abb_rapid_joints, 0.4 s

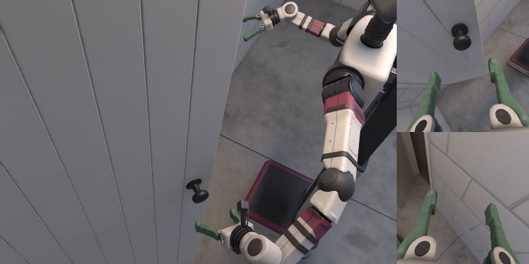R joints 9 34 83 -93 47 -63, 530 -238 993, 72 56 -40, 63 -77 5, 100. L joints -50 84 48 -2 75 -132, 217 637 1058, 68 -34 -65, -56 -81 -17, 100. Torso joints 832. Camera 128 1050 2067, 23 -53 -82, -87 -48 7
T_ROB_R: MoveAbsJ [9.4,34.2,83.3,-93.3,46.6,-63.2], vmax, fine, tool0;
T_ROB_R: g_MoveTo 100.0;
T_ROB_L: MoveAbsJ [-50.4,84.5,48.1,-1.5,75.1,-131.9], vmax, fine, tool0;
T_ROB_L: g_MoveTo 99.8;
Set_torso [832.1];

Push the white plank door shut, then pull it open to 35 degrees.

T_ROB_R: MoveAbsJ [9.3,34.3,83.4,-93.4,46.6,-63.1], vmax, fine, tool0;
T_ROB_L: MoveAbsJ [-49.2,83.6,44.1,-2.5,78.4,-132.0], vmax, fine, tool0;
